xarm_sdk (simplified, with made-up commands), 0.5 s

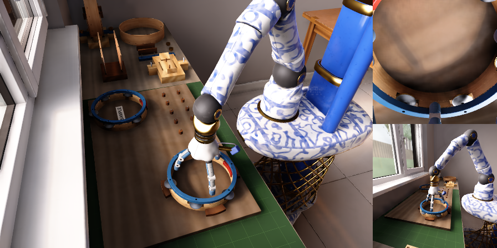R 445 190 69, 0 0 -100, 85 52 0, 142, tips 0 -81 147, 70 40 147, -70 40 147. Base. Camera 667 697 758, -23 -71 -67, -95 30 1
arm.set_servo_cartesian([445.1, 190.4, 69.4, 179.8, -0.1, 121.6])
arm.set_gripper_position(850)
arm.move_thumb(0.0, -81.3, 147.2)
arm.move_index(70.0, 40.3, 146.7)
arm.move_middle(-69.9, 40.5, 146.8)
base.move(0.0, 0.0, 0.0)

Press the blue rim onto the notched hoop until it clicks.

arm.set_servo_cartesian([445.3, 190.5, 63.5, 179.7, -0.1, 121.6])
arm.set_gripper_position(848)
arm.move_thumb(0.0, -83.8, 145.3)
arm.move_index(72.6, 41.9, 145.5)
arm.move_middle(-72.9, 42.1, 145.6)
base.move(0.0, 0.1, 0.0)
